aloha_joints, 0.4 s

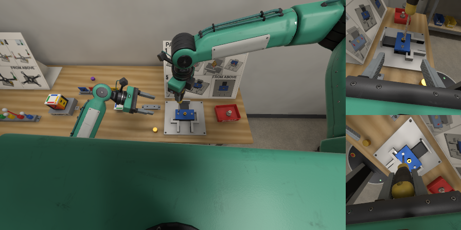R joints 98 19 -105 115 91 -76 -147, 446 -5 213, 0 0 -100, 88 -47 0, 33. L joints 1 26 -8 118 84 -81 120, 440 125 131, 5 -89 -44, -100 -5 -1, 74. Torso joints 706. Base. Head 4 63. Camera 118 5 677, 45 3 -89, 6 -100 0
[0.011, 0.447, -0.144, 2.052, 1.469, -1.408, 2.086, 0.68, 1.708, 0.340, -1.831, 2.012, 1.595, -1.323, -2.573, 0.30, 0.706, 0.000, 0.000, 0.000, 0.062, 1.100]

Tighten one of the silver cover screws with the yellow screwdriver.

[0.010, 0.446, -0.144, 2.051, 1.469, -1.408, 2.086, 0.68, 1.701, 0.335, -1.830, 2.007, 1.589, -1.315, -2.581, 0.00, 0.706, 0.000, 0.000, 0.000, 0.060, 1.098]
